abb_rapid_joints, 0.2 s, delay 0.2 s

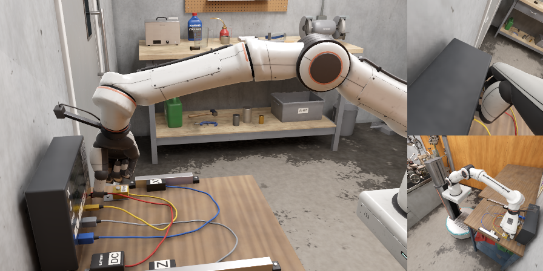R joints 9 55 51 -42 75 75, 843 -169 39, 22 28 -93, -3 -95 -30, 0, tips 23 54 155, 27 80 157, 9 64 89, -14 61 80, -31 59 73. Torso joints 505. Base. Camera 709 646 547, -14 -91 -40, -99 15 0
MoveAbsJ [9.0,54.5,50.7,-41.7,74.6,75.3], vmax, fine, tool0;
g_MoveTo 0.0;
Set_thumb [22.5,54.2,154.7];
Set_index [27.2,79.8,157.3];
Set_middle [9.2,64.1,88.8];
Set_ring [-14.1,60.7,79.8];
Set_little [-30.8,59.0,72.6];
Set_torso [505.2];
Set_base [0.0,0.0,0.0];

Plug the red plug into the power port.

MoveAbsJ [8.8,57.4,45.7,-42.2,77.0,73.7], vmax, fine, tool0;
Set_thumb [27.2,73.2,144.3];
Set_index [29.7,60.7,145.3];
Set_middle [9.2,63.6,89.0];
Set_ring [-14.3,61.2,79.5];
Set_little [-30.2,58.9,72.6];
